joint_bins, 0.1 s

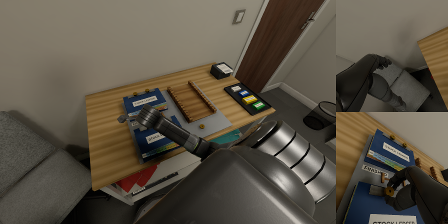R joints 12 18 -23 116 -8 -99 53, 427 -215 86, 0 1 -100, 85 -52 -1, 19, tips 16 30 124, 24 64 125, 7 63 124, -10 43 56, -22 42 51. L joints 86 34 -50 97 58 -106 47, 525 175 441, 0 0 -100, -100 0 0, 96, tips 15 12 123, 21 -106 124, 4 -106 125, -13 -107 122, -28 -104 102. Torso joints 374. Base. Head -38 50. Camera 53 -46 662, 50 -40 -77, -62 -79 0

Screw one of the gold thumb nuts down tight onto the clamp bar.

128 126 128 127 126 127 130 13 127 120 130 129 133 130 129 131 129 128 128 128 128 128 128 128 128 128 128 128 128 128 255 128 128 128 128 128 128 128 128 128 128 128 128 128 128 128 128 128 128 128 128 128
